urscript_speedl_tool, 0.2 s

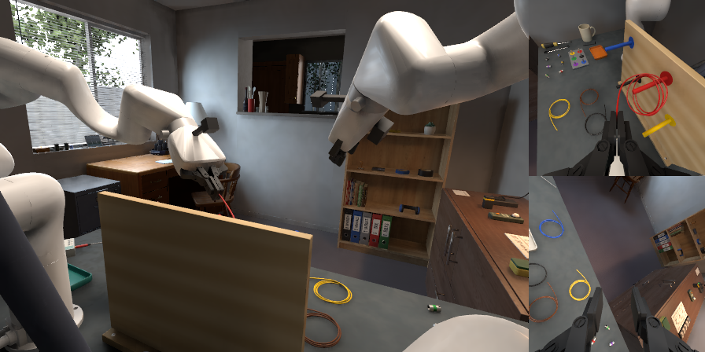R 176 78 611, -3 70 71, 68 -51 53, 38. L -98 155 556, 53 58 -62, -76 0 -65, 1. Camera 1299, 1 23 97, 100 -3 0

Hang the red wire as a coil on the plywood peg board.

speedl(in_tool([0.000, 0.000, 0.000, 0.00, 0.00, 0.00]), a=5) # right
rq_move(145) # right
speedl(in_tool([-0.080, 0.000, 0.058, 0.00, 0.09, 0.03]), a=5) # left
rq_move(254) # left
